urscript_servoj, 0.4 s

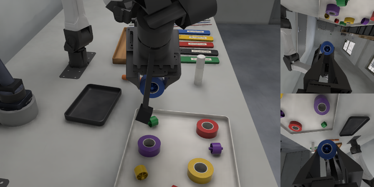R joints 31 16 82 65 54 -62, 362 -36 154, -10 63 -77, -99 -16 0, 51. L joints 23 -4 141 -35 34 -10, 351 26 154, 18 -98 -11, 98 18 0, 18. Camera 418 -519 464, -14 81 -56, 99 16 0
servoj([0.5465, 0.2825, 1.4279, 1.1271, 0.9419, -1.0880]) # right
rq_move(81) # right
servoj([0.4040, -0.0739, 2.4588, -0.6128, 0.5913, -0.1660]) # left
rq_move(192) # left

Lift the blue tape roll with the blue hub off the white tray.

rq_move(100) # right
servoj([0.4503, -0.0088, 2.4119, -0.6317, 0.6187, -0.1637]) # left
